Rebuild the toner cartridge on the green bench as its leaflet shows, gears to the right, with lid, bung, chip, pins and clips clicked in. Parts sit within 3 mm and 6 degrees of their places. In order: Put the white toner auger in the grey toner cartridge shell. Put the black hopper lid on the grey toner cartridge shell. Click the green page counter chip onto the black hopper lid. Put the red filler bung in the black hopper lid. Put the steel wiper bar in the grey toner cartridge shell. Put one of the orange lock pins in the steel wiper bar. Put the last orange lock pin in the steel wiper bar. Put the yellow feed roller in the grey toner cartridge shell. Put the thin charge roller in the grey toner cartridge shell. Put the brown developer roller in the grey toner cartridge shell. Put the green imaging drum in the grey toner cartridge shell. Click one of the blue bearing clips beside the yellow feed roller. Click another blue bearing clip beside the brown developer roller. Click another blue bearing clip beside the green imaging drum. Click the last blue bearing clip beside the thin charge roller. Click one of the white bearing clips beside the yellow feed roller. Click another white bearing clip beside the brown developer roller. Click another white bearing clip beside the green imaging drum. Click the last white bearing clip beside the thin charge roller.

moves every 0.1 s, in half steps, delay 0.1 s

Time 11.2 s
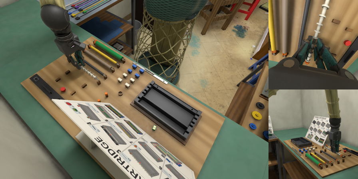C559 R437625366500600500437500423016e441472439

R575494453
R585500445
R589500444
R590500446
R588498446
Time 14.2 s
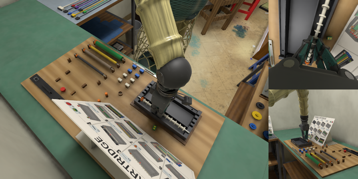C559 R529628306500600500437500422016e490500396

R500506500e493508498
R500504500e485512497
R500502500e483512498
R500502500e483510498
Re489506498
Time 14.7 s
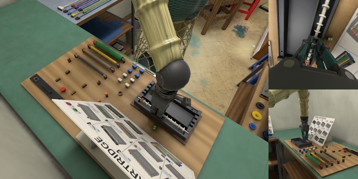C559 R529630306500600500437500422016e488502395

hold
hold
R500500500500500500510
R500500500500500500508
hold
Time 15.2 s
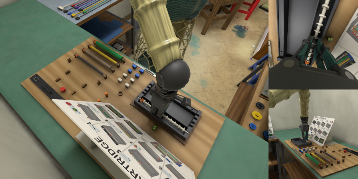C559 R529630306500600500437500422021e486503395

hold
hold
hold
R500494500
R499484502
R493478504500504500500
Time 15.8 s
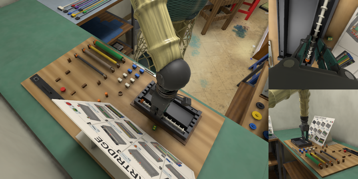C559 R529629306500600500437500422024e487503395

R483476508500512500500
R461484516500530500500
R436494526500548500500
R420500534500560500500
R410500538502566500500
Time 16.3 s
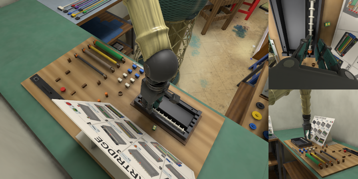C559 R518625311500600500418500443024e484495399

R408498538502568500500e474464529
R408498538502570500500e474466529
R409500540502570500500e481468525
R408500538500568502500e485468524
R408500536500568502500e485474522
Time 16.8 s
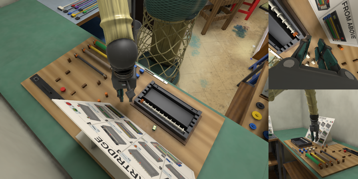C559 R493625322501600500400501505024e477485407

R408500535502568500500e486478520
R405498533502568500500e486482518
R404500529500568502500
R405500525500568502500
R404500521502568500500
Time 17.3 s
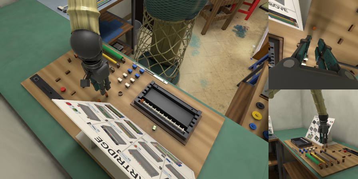C559 R467625331500600500424500565024e473479413

R401500518500568500500
R401500516500568500500
R402498511500568502500
R401500507502568501500
R402500501500568500500e478520495
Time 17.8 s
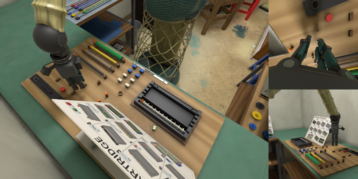C559 R440625335500600500479500598024e469480414

R401500499500568500500e476524493
R401502499500568502500e481528488
R402504495500568502500
R408510495500562500500
R419516497500554500500
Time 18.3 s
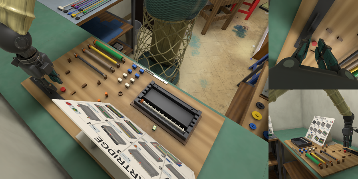C559 R413626335501600500542500591024e462487412

R446514499500538502500
R473508498500520502500
hold
hold
hold
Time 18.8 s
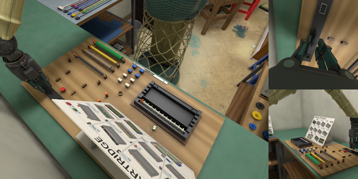C559 R403628335501600500563499578024e459494409

R497506503
R495514503
R493522506
R493526506
R495526505
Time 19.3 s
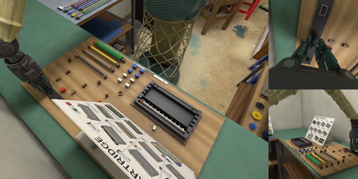C559 R402632336500600500563500578024e458496409

R499522502
R500514500
R500508500
R500504500
hold
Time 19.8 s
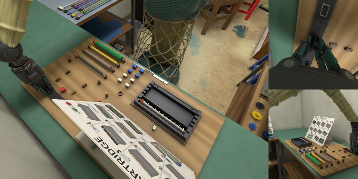C559 R401636336500600500563500578024e456499408

R502500500498500500476
hold
R500500500500500500500
hold
hold
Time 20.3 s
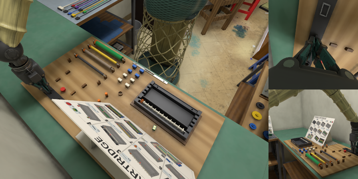C559 R401637336500600500563500578004e456499408

hold
R502488501
R502474501
R509454502500496500500
R520442506500488500500
R544450512500474500500
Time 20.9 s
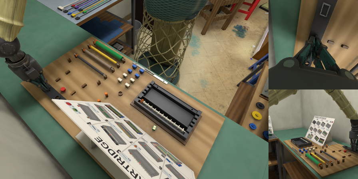C559 R403628337500600499560500580004e458492410

R571468520500458500500
R592484525502446501500
R602494529502438500500
R606498530500436500500
R606500532500436500500e514460525
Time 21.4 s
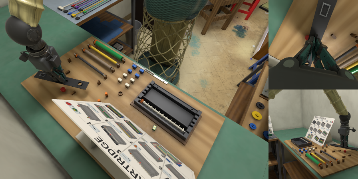C559 R424624342500600500519500598004e465481415

R606498532502436500500e514464523
R606498530501438498500e517468521
R606500530501438498500e518472516
R605500528500436500500
R607498526500436500500
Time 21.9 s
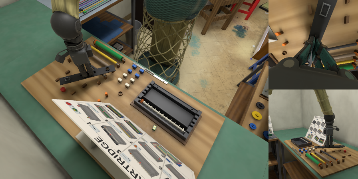C559 R453624350500600500459500591004e471471421

R609498519501436498500
R609500507501436498500
R607500493500438500500
R606500479500438500500
R605498465500436498500e514518480
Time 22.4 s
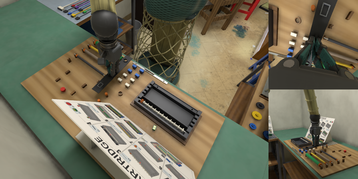C559 R483624352499600500414499552004e480467421

R595498449500436498500e502528475
R586500438500438500500e502536467
R581500427500438500500e501546461
R575500420500436498500e498552459
R571500417500436498500e498558459
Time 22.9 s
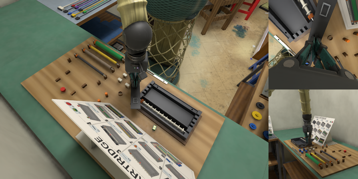C559 R508624335499600501400499493004e483475413

R568500414498438499500e502564456
R568500414498438499500e506568455
R568502416498438500500e512570456
R561506422498442500500
R554510432498450499500
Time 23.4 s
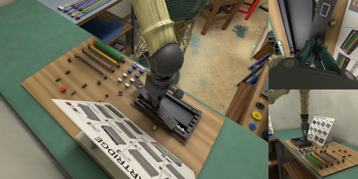C559 R526624312500600501421500438004e484493401

R534508455498466499500
R517506477498482500500
R506502492
hold
R500500500
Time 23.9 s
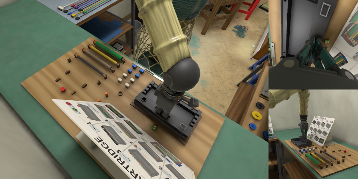C559 R533626303500600500437500422004e488504395

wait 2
R500502500
R500504500
R500504500
R500502500
R500504500
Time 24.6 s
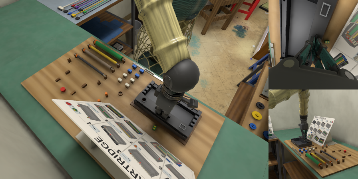C559 R533627303500600500437500422004e488504394

R500508500
R500510500
R500508500
R498506500
R498510500
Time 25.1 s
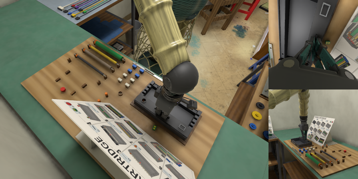C559 R533629303499600501437500422004e488505394

R500514500
R500520500
R500524500
R500528500
R498532500
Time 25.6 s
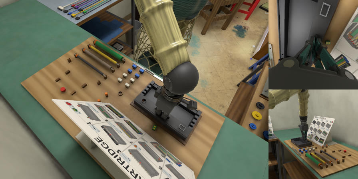C559 R533629303499600501437500422004e489506394

R498536500
R500502498
hold
hold
hold
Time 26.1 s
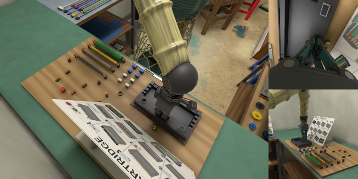C559 R533629303500600500437500422004e488505394

hold
hold
R500500500
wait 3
R500500500500500500510
hold
hold
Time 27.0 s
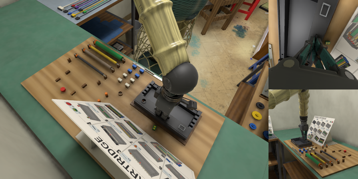C559 R533629303500600500437500422013e489506394

hold
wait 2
R500492500
R500482502
R498468500500504498500
R498464499497512497500
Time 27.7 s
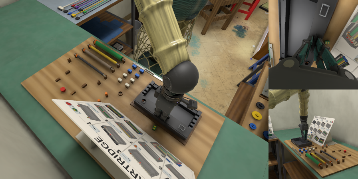C559 R533627303500600500437500422016e488504394

R494474493495530497500
R493490489495548495500
R493500487492560494500
R490500486490566494500e514480507
R490498486488568495500e506486507
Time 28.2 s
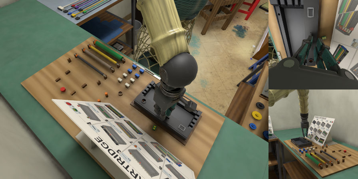C559 R531622301503600495415500448016e490498397

R490500486489568496524e505490505
R492502485487570499500e507492502
R494500483487568499500e506496501
R494498485488562501500e506502499
R492498483490556502500e503508495
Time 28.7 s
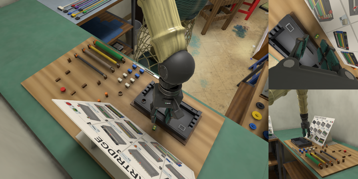C559 R529622297498598483401500510040e492496398

R492500483494538501500e499512494
R492502483496520501500e494516493
R492512483498508500500e486526491
R489524482e487532487
R490536484e494534485
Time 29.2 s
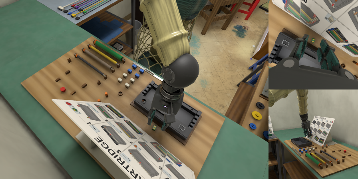C559 R527623292491597479408500540040e490500396

R493542487e501534485
R498530490e502526489
R499516494
hold
hold
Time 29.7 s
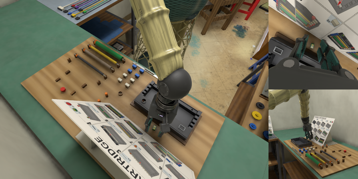C559 R525631289491597479408500540040e490508393

hold
R499504502500502500480
R499510502
R500514500e495512497
R500516500e488518495
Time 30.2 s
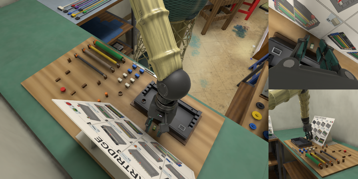C559 R525633289491597479409500540019e490509392

R498516500e485520495
R498514500e487516497
R500510502e493510498
R502506500e498506499
hold
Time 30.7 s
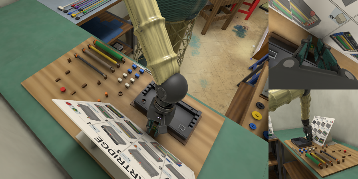C559 R524636289491597479409500540020e487512392

hold
R500500500500500500480
R500500502
hold
hold
